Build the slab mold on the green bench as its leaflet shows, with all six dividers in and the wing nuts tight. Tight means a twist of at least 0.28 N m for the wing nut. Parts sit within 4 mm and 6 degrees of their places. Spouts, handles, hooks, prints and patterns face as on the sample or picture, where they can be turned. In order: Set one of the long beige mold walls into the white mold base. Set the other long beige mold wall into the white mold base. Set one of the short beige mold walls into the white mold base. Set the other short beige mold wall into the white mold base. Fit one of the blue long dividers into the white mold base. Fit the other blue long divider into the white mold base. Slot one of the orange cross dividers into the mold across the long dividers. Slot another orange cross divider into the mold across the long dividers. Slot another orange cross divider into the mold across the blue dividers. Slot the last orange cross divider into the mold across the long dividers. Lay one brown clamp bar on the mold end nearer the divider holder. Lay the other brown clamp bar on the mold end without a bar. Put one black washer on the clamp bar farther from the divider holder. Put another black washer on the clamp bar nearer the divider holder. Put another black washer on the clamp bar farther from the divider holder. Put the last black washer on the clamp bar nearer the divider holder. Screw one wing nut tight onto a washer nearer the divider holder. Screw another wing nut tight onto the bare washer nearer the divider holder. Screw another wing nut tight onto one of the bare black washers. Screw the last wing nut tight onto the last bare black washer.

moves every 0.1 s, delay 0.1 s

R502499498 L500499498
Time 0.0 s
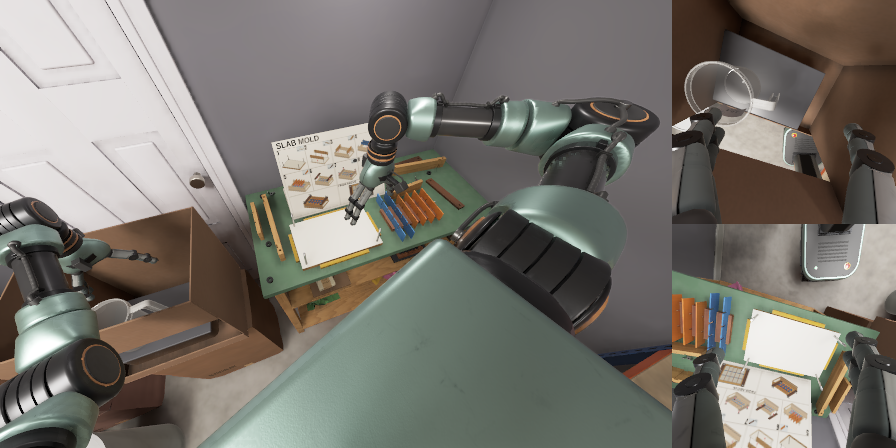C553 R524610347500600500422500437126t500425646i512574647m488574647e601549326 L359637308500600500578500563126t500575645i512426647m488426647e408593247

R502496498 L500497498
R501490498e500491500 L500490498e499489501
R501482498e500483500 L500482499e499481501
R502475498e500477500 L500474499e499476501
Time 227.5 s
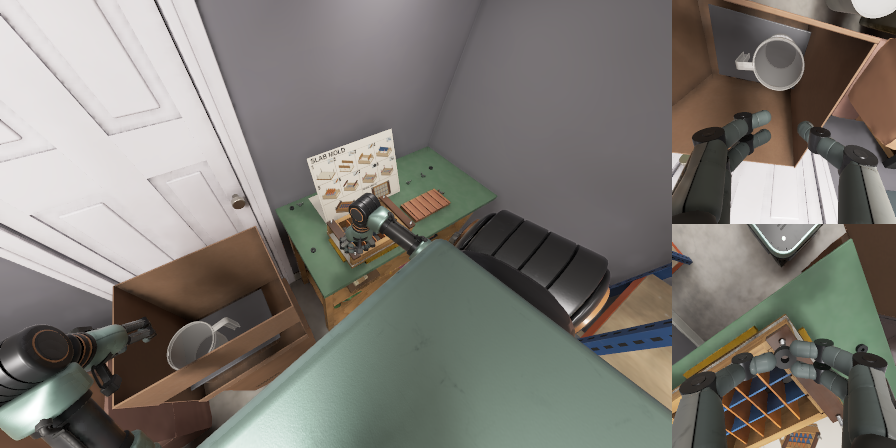C553 R518680351496600499400496500013t500484629i512514631m488514631e575619293 L389635269478594526423500436028t500523645i512478646m488478646e440629204

R500506498
hold
Rt500503499i500495497m500495497
R500499499
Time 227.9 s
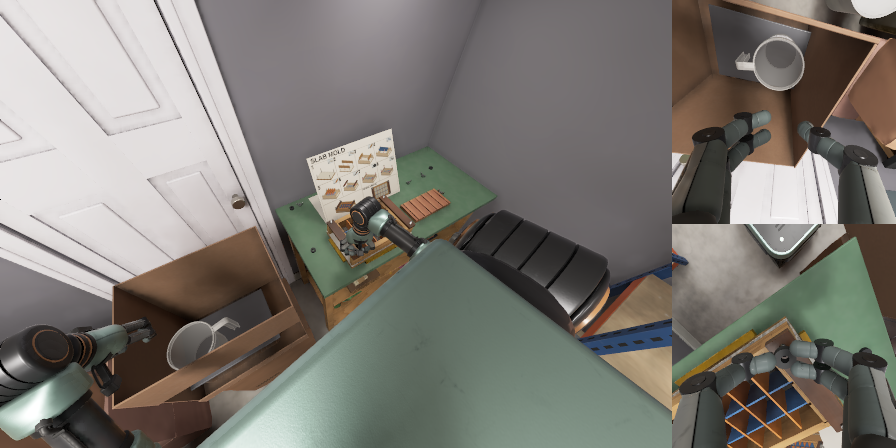C553 R518683351494600499400494500013t500484629i512514631m488514631e575620293 L389635269478594526423500436028t500523645i512478646m488478646e440629204

hold
R500501499
R500503499
R500504499
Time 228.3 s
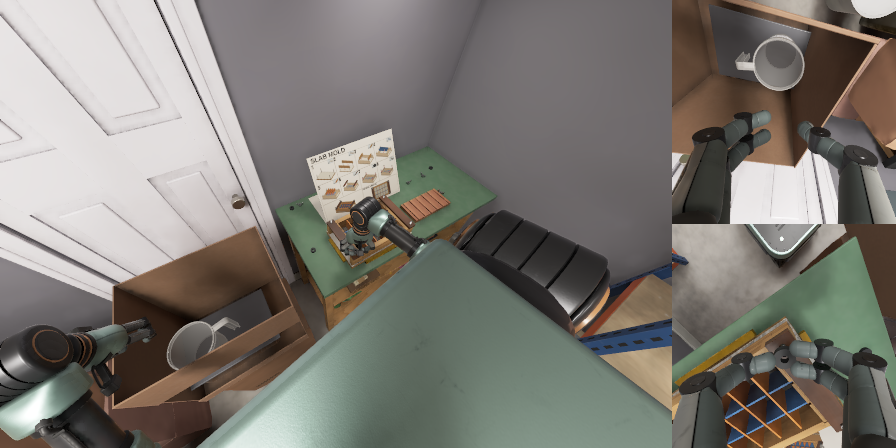C553 R518683351494600499400494500013t500484629i512513631m488513631e575620292 L389635269478594526423500436028t500523645i512478646m488478646e440629204

R500504499
R500504499
R500504499
R500504499
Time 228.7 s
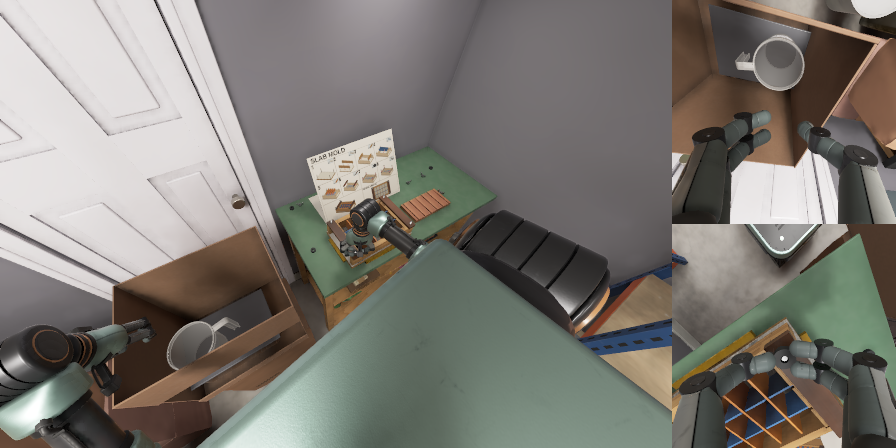C553 R518685351494600499400494500013t500484629i512513631m488513631e574620292 L389635269478594526423500436028t500523645i512478646m488478646e440629204

R500504499
R500504499
R500503499
hold
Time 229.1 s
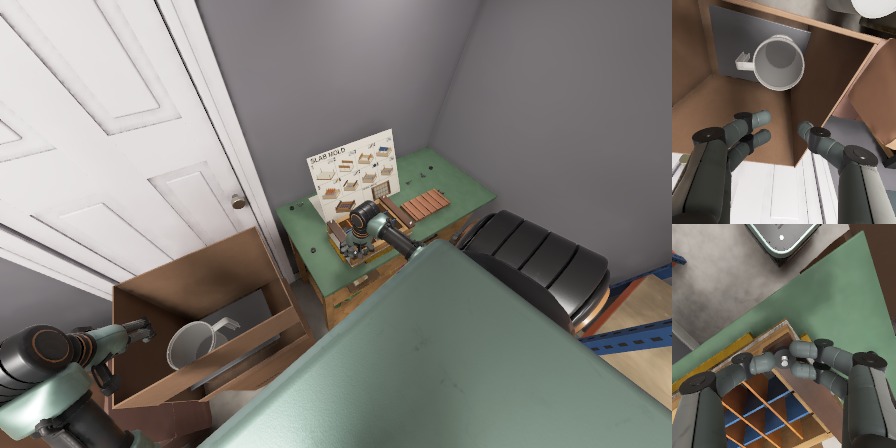C553 R518687351494600499400494500013t500484629i512513631m488513631e573621291 L389635269478594526423500436028t500523645i512478646m488478646e440629204

hold
Rt500502500i500498499m500498499
Rt500501500i500499500m500499500
R501499499t500498500i500502500m500502500
R500496499t500497500i500503500m500503500
R500488499t500495500i500504500m500504500
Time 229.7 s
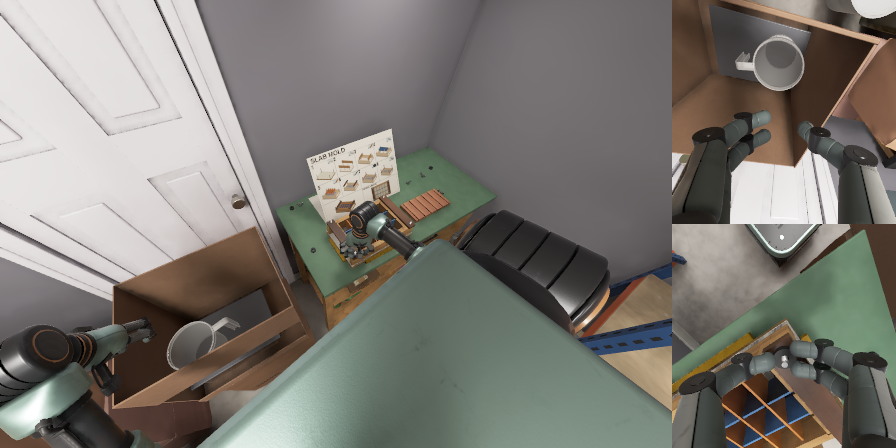C553 R518688351494600499400494500014t500483629i512514631m488514631e573621292 L389635269478594526423500436028t500523645i512478646m488478646e440629205

R498480499t500495500i500506500m500506500
R488476503500504500500t500497501
R476479508500509500500
R465494513500513499500
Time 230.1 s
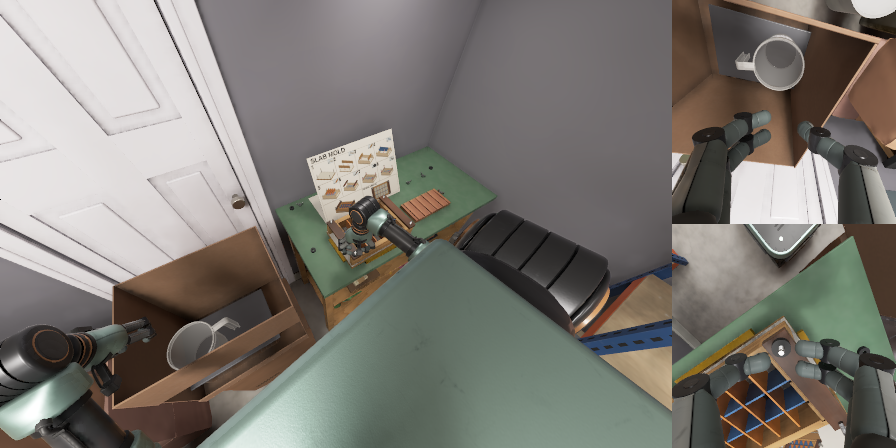C553 R516681352494600499400494502024t500478629i512519631m488519631e573620293 L389635269478594526423500436028t500523645i512478646m488478646e440629204

R458510515500515499500
R455519515500515499500
R456521515500515499500
R457520515501515499500
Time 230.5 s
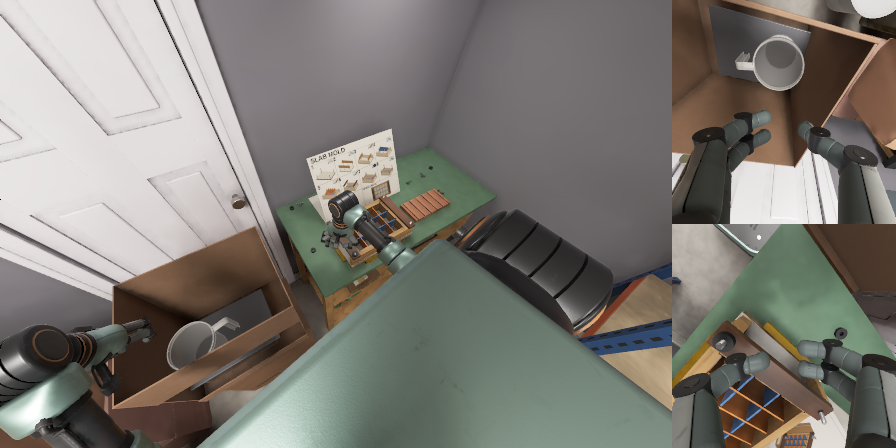C553 R500683358495600500402495521026t500478630i512521631m488521631e552625295 L389635269478594526424500436028t500523645i512478646m488478646e440629204

R457520515501515499500
R460519514501515499500
R464518513501513499500
R476516508501509499500
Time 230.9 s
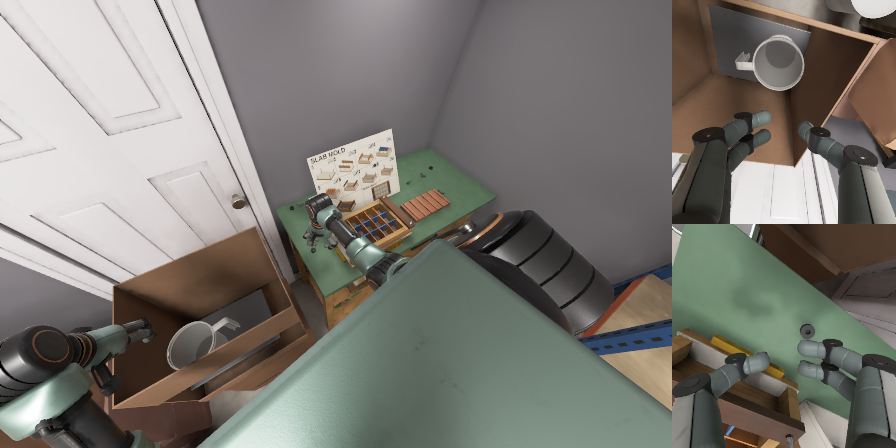C553 R483692365497600500409497542026t500478630i512521631m488521631e531623300 L389635269478594526424500436028t500523645i512478646m488478646e441629204

R488513503
R497507500
hold
R502499499500501501500
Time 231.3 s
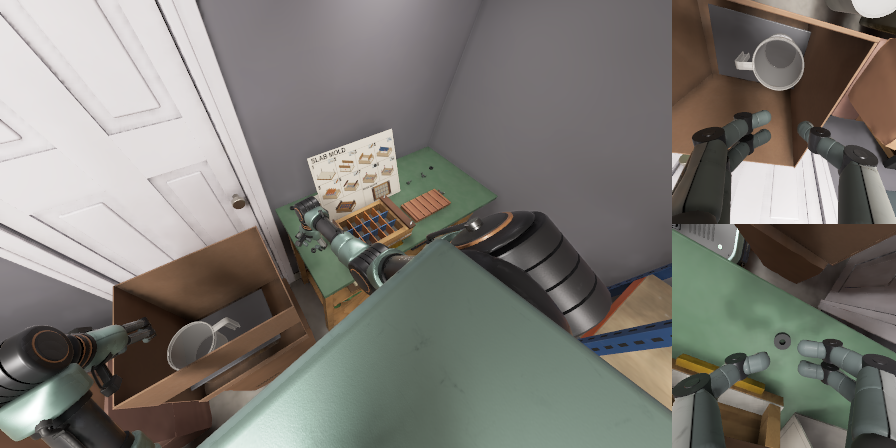C553 R476698367498600501413498549026t500478630i512521631m488521631e523619304 L389635269478594526423500436028t500523645i512478646m488478646e441629204

hold
R501500500500500500500
hold
hold
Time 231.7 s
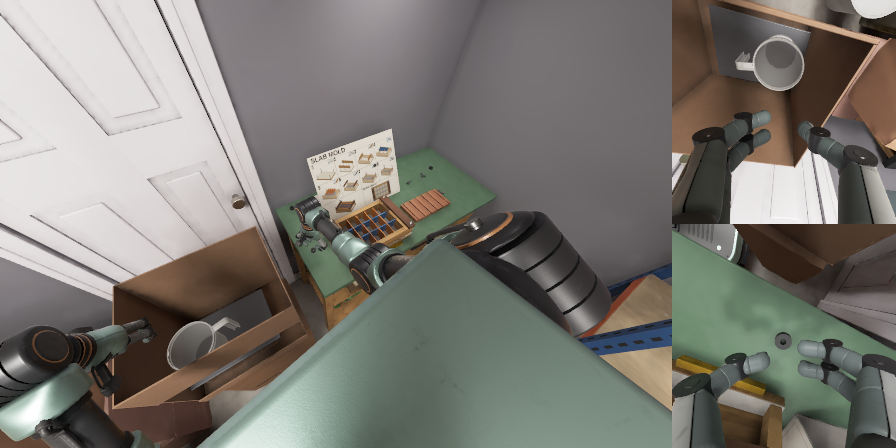C553 R476698367498600501413497549026t500478630i512521631m488521631e523619304 L389635269478594526423500436028t500523645i512478646m488478646e441629204

R501508499
R501517498
R500521498
R500518499
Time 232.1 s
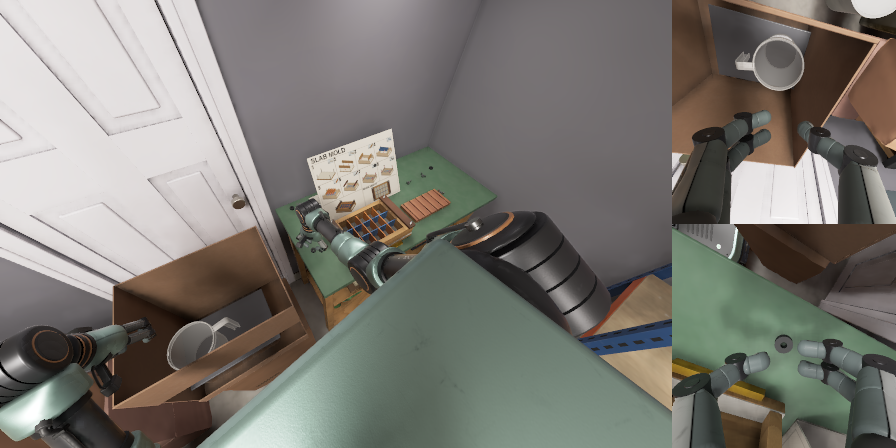C553 R476702367498600501413498549026t500478630i512521631m488521631e522619305 L389635269478594526423500436028t500523645i512478646m488478646e441629204

R500513499
R500508499
hold
hold
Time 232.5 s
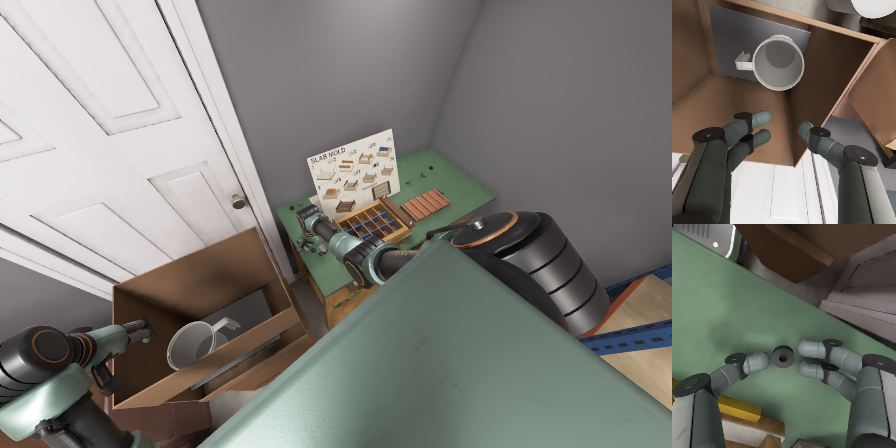C553 R476708367498600501413498549026t500478629i512521631m488521631e520617307 L389635269478594526423500436028t500523645i512478646m488478646e441629204

hold
hold
Rt500505500i500495500m500495500
Rt500506500
Ri500495500m500495500
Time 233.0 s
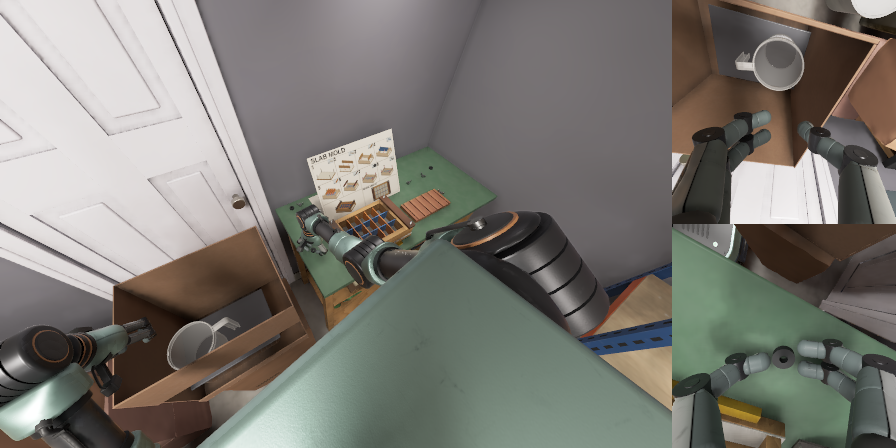C553 R476708367498600501413498549024t500479629i512520631m488520631e520617308 L389635269478594526423500436028t500523645i512478646m488478646e441629204

Ri500495500m500495500
Rt500497501i500499500m500495500
Rt500498500m500499499
Rt500500499i500498499m500499499
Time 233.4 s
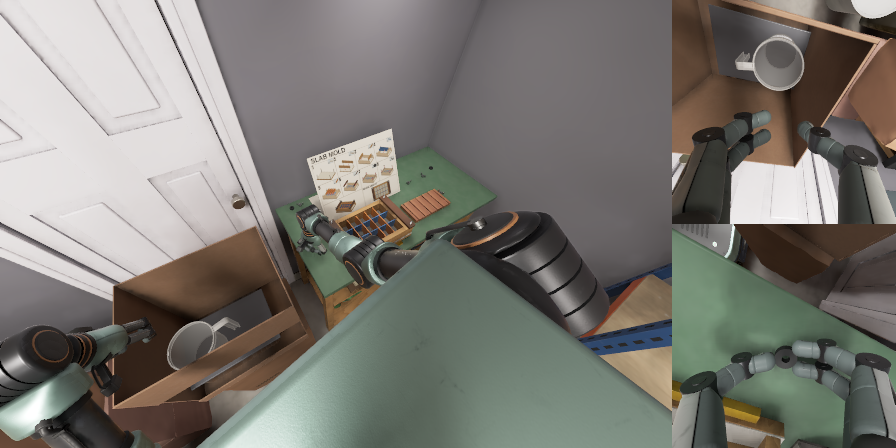C553 R476708367498600501413497549015t500483629i512516631m488515631e520617307 L389635269478594526423500436028t500523645i512478646m488478646e441629204

Rt500503498i500497498m500499498
R502500498t500505498i500496498m500497498
hold
R501500499i500496499m500497499
